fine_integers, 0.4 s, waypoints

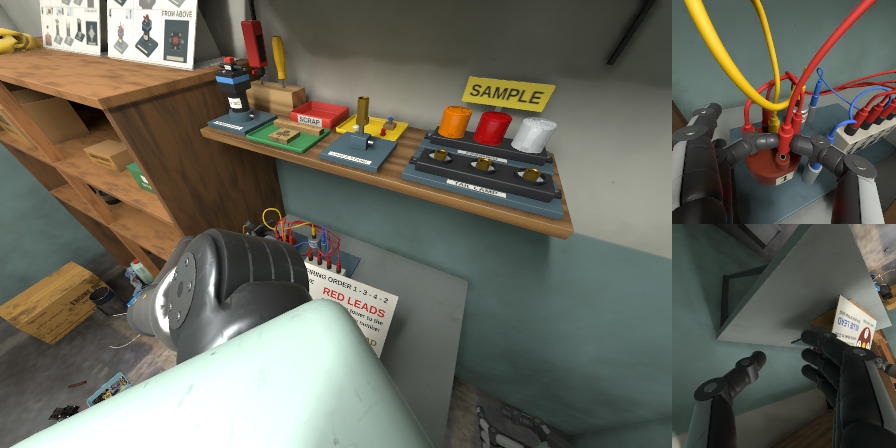R 415 -7 193, 9 74 -67, -98 20 8, 40, tips 0 -30 145, 23 28 147, 0 28 147, -23 28 147. L 209 745 134, 95 13 -30, 14 -99 0, 8, tips 0 14 128, 23 -77 146, 0 -12 131, -23 -77 146. Base. Head 61 43. Camera 91 74 811, 35 64 -68, 88 -48 0
41497,-746,19257,-15093,19166,7626,4036,0,-2988,14538,2303,2788,14677,0,2817,14675,-2303,2770,14681,20931,74465,13370,-24638,-1713,-18125,823,0,1426,12810,2303,-7674,14576,0,-1167,13111,-2303,-7715,14561,0,0,0,10672,7516

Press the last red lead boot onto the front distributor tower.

41517,-713,19255,-15088,19163,7635,4008,0,-2953,14533,2303,2823,14702,0,2856,14675,-2303,2753,14683,20789,74372,12638,-24530,-1703,-18252,0,0,623,12310,2303,-7663,14584,0,139,12406,-2303,-7705,14568,5,5,1,10649,7514
